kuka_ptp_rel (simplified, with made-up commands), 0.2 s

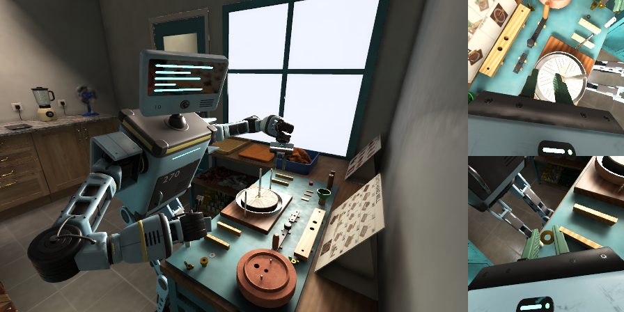R joints 94 57 -79 119 -55 73 -80, 325 -138 115, -52 59 -61, 75 66 1, 26. L joints 125 72 -87 109 -63 71 -39, 485 284 241, 15 -56 -82, -96 -26 0, 30. Torso joints 391. Base. Camera 794 -628 651, -49 80 -35, 85 53 1

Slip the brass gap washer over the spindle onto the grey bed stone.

R: PTP_REL {A1 2.64, A2 -6.61, A3 0.87, A4 -1.09, A5 -0.62, A6 -1.88, A7 7.51}
R: GRIP(0.0)
L: PTP_REL {A1 -0.89, A2 -4.16, A3 -1.14, A4 -5.55, A5 -4.27, A6 -2.29, A7 5.09}
